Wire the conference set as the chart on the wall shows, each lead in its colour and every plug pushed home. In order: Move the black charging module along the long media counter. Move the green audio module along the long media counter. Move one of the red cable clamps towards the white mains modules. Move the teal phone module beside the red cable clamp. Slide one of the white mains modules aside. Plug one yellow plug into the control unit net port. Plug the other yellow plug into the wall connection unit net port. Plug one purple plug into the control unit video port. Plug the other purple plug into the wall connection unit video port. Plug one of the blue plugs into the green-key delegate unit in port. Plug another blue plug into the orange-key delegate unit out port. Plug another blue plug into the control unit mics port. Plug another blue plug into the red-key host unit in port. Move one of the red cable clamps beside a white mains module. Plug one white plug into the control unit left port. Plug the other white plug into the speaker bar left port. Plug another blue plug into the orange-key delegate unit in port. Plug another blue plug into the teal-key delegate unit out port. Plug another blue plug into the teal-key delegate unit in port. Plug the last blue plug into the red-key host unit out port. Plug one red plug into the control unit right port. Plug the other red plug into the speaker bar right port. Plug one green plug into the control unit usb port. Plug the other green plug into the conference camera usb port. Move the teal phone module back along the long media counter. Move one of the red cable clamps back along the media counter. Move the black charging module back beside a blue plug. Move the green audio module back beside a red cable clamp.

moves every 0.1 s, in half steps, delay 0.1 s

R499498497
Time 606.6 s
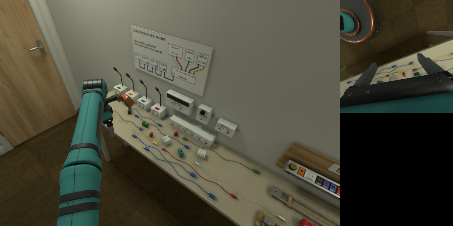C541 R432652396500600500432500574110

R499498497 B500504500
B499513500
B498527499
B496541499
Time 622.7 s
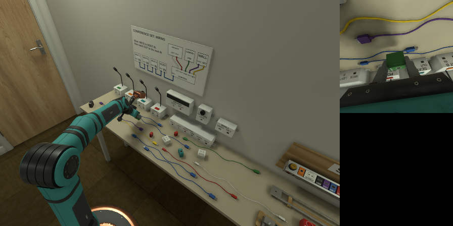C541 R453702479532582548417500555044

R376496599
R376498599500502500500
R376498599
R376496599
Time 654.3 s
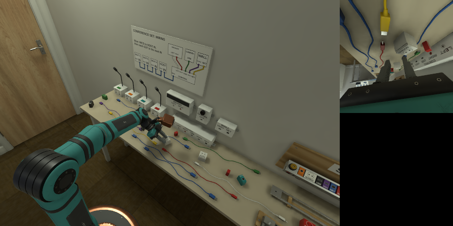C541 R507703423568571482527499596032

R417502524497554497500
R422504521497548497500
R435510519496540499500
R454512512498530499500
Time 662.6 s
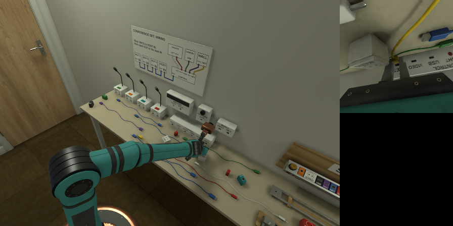C541 R569712419544568558420500561015

R499496502
R503496503
R506494506497500501500
R510494507
R510494507497500503500
R510494509
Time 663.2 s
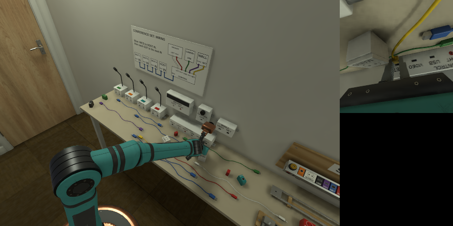C541 R570711420544569558420500561015

R510494509
R509496511
R507498511
R507498511
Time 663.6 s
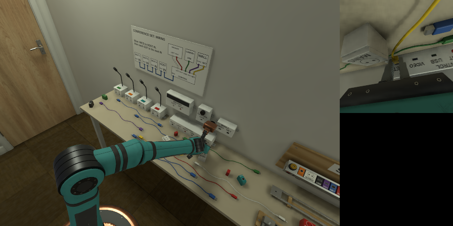C541 R571711421543570557420499561015

R507498511
R508496513
R508496513
R508498515
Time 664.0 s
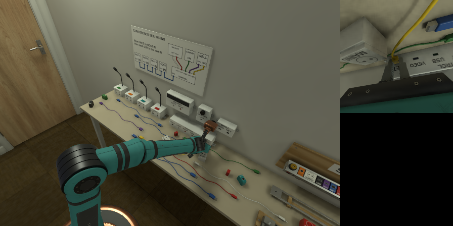C541 R573711422543570557421499561015

R510498516
R508498515
R508498515
hold
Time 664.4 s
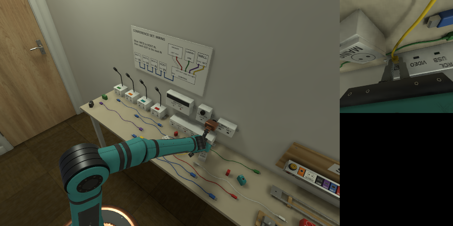C541 R574711424543571556421499561015

R500498506
R497498501
hold
hold
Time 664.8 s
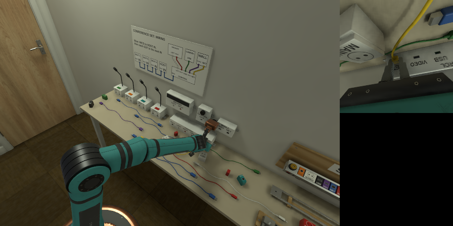C541 R574711425543570557421500561015

hold
R498496499500500500500
hold
hold
hold
